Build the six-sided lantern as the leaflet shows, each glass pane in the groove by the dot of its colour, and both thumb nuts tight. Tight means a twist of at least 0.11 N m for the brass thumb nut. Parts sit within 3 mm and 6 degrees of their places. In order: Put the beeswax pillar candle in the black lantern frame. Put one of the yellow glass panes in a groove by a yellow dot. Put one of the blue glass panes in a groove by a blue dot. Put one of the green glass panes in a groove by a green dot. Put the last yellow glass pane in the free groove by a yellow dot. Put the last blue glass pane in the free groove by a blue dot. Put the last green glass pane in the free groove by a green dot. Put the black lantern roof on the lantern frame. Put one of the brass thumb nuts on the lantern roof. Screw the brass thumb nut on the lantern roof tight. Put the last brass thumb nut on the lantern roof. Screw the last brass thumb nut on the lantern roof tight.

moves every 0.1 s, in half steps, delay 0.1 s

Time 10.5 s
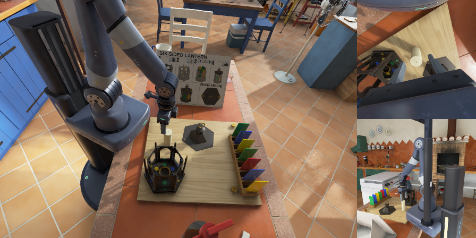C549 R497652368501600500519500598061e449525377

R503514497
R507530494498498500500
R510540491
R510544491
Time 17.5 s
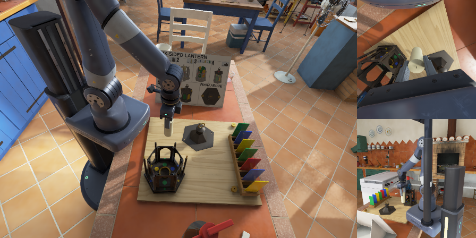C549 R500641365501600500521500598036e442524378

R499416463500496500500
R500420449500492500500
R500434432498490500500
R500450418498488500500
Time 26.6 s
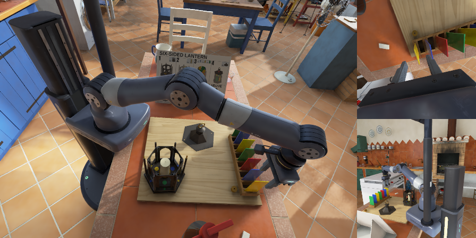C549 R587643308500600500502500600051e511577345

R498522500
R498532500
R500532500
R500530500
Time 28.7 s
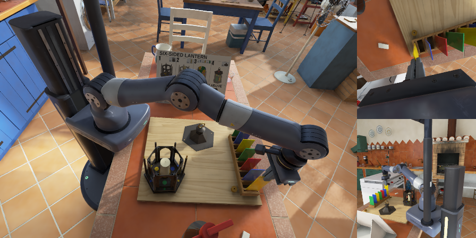C549 R588641308500600500502500600002e511578345

R498498500
hold
R496494501
R496474501
R492450502500498498500
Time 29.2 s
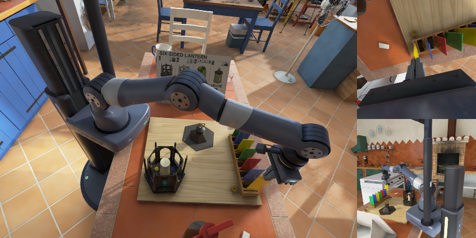C549 R587641309500600500502500600002e511578345

R478428503500492500500
R461412508500488500500
R439418511500482500500
R419432516500476500500
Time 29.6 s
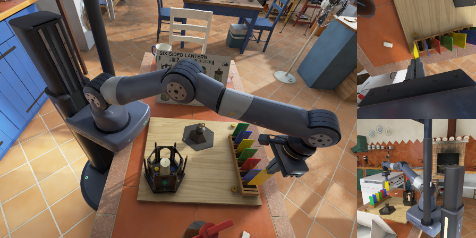C549 R583627309500600500497500600002e507569346

R408454519500472500500
R400466521500470500500
R398472521500470500500
R397474523500468500500
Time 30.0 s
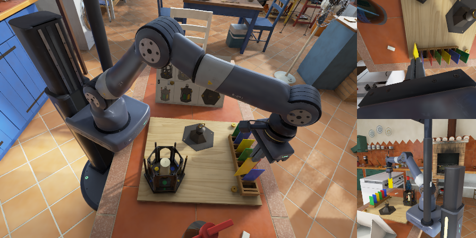C549 R564616314501600500476500597002e489547352

R396476522500468502500
R396476522500468502500
R396476522500468500500
R398474521500468500500
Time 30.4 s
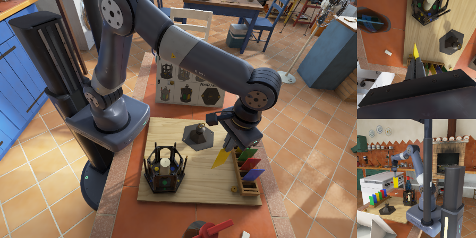C549 R542611319501600500453500588002e471533360

R396474522500468500500
R398476521500468500500
R396476522500468502500
R396474522500468502500
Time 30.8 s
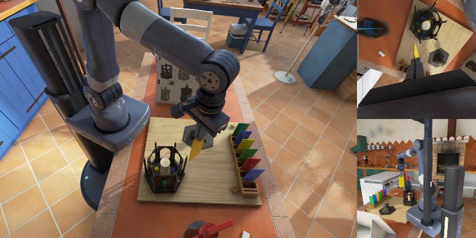C549 R520606324502600500434501575002e452526369

R398474521500468500500
R398478521500468500500
R402494520499470502500
R414514517499474502500
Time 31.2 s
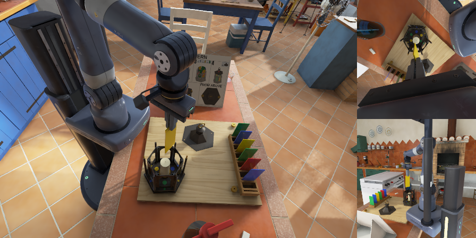C549 R498601329502600500418501557002e434524381

R447528509500484500500
R478532503
R496524499500498502500
R498514500
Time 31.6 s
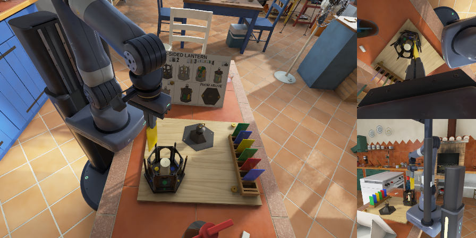C549 R486606332501600500411501546002e427525388

hold
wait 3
R500500498
hold
hold
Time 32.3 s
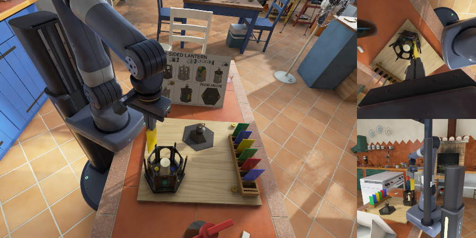C549 R486608332501600500411500545002e427525387

hold
hold
hold
R502500500
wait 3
R500514502493500504500
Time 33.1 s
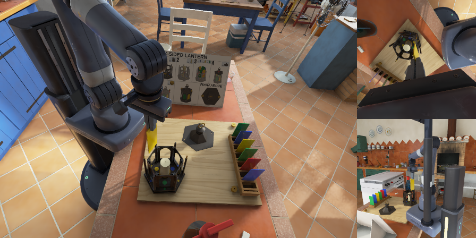C549 R486609332501600500411500545002e428525387

R503528505485500508500
R506532509483500508500
R506530507485500508500
R503524503491500504500
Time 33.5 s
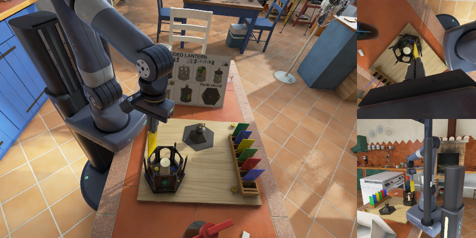C549 R487614333495599490411500545002e427524386

R499518502
R496510501
R497504503
R500500510
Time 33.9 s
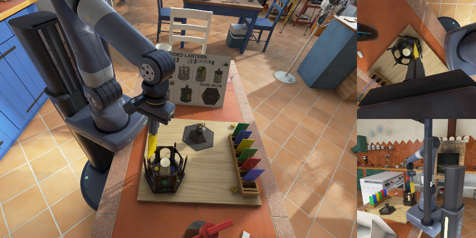C549 R487618334494599488411500545002e428524385

R503498514
R500500502507500496500
R495502489515500494500
R492504483518500491500
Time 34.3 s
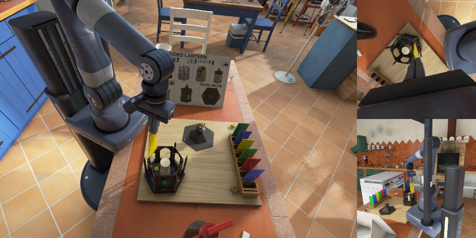C549 R487618335496599491411500545002e427524385

R492504483515500492500
R495506487509500496500
R498508492
hold
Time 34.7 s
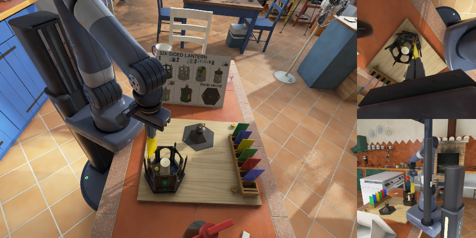C549 R486619332500600500411500545002e430524384

hold
R500500500
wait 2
R500516498
R500534498
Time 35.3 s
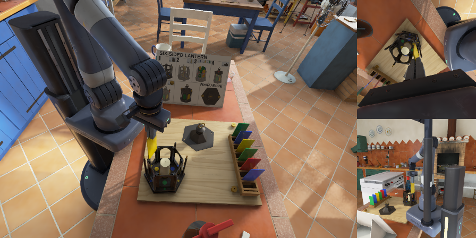C549 R486620332500600500411500545002e431524384

R500556498
R500570498
R498578499
R498576499
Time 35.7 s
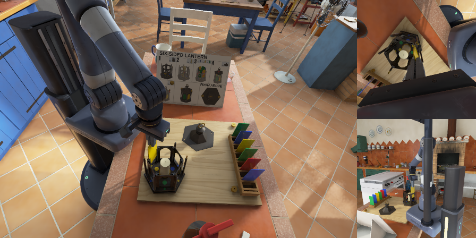C549 R486633332500600500411500545002e436524379

R500560498
R498546499
R498530499
R498520499
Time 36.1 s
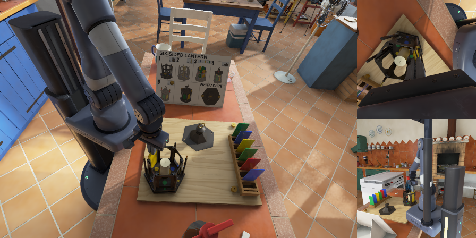C549 R486646332500600500411500545002e444525371

R500510498
hold
hold
R500502498500500500522
hold
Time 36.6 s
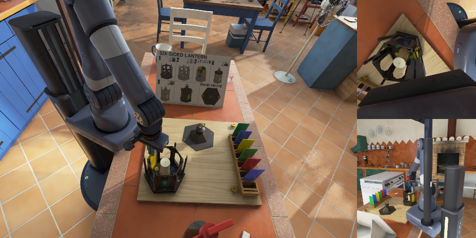C549 R486647332500600500411500545002e446525370

hold
hold
hold
hold
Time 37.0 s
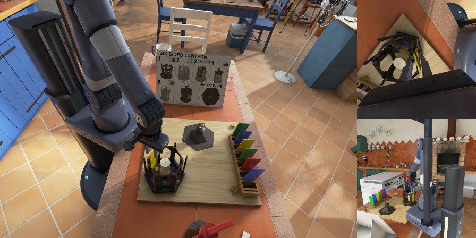C549 R486648331500600500411500545024e446525369

R500488500
R500468500
R510446500500504500500
R530430497500510500500
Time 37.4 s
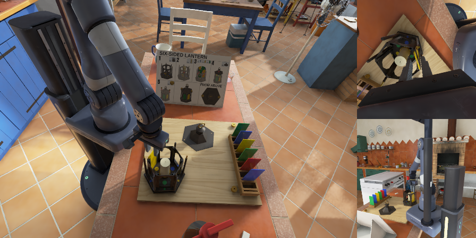C549 R486643331500600500411500545024e444525371

R558440494500518500500
R584472491500526500500
R602498489500532500500
R604512489500534500500
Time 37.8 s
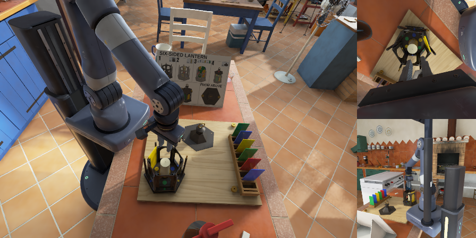C549 R501633330500600499419501559024e445525372

R605516491502534500500
R605516491502534500500
R606516488500534500500
R604516489500532498500
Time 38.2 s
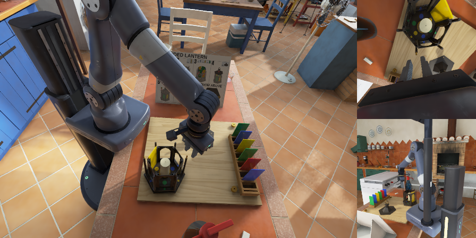C549 R523636327500600500436500577024e462529364

R605516491500532498500
R603514491500532498500
R602514489500534498500
R604514489500534500500
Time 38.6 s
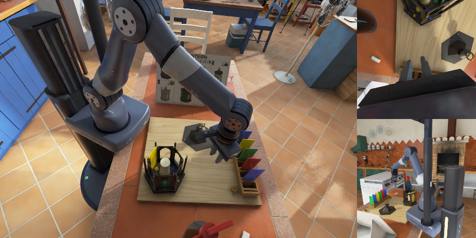C549 R547640325500600499457500590024e479538358

R602514489500532500500
R603516491500532498500
R600514490500532498500
R600514490500532498500
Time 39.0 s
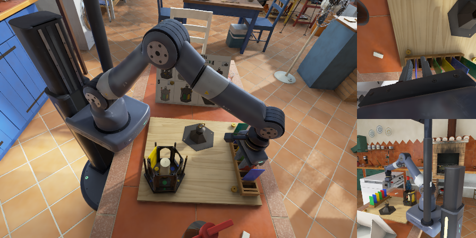C549 R569643322499600499481500598024e496551354

R584512491500526498500
R558506494500518498500
R534502496500512498500
R518500498
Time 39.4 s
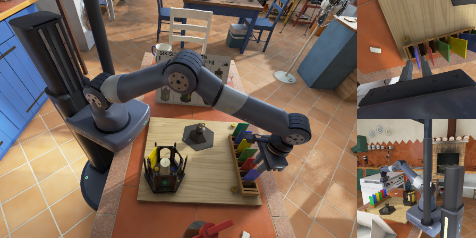C549 R586645320499600499499501600024e508568352

R508498498501502498500
hold
hold
hold
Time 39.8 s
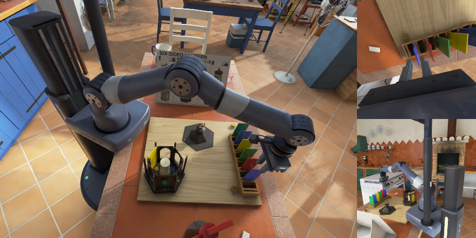C549 R588646320500600500501500600024e510572351

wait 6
R498512500
R498526500
R500532500
R500528500498500500500
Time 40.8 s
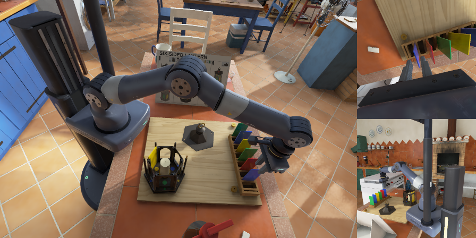C549 R588649320500600500501500600024e511572351

R498518500
hold
hold
R498498499500502500476
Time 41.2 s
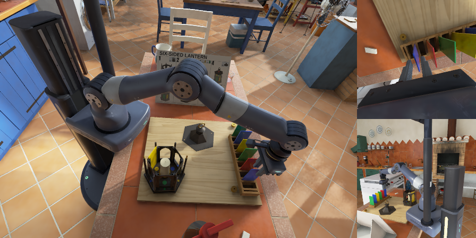C549 R588653320500600499501501600024e512574351

hold
hold
R498498500
R498494500
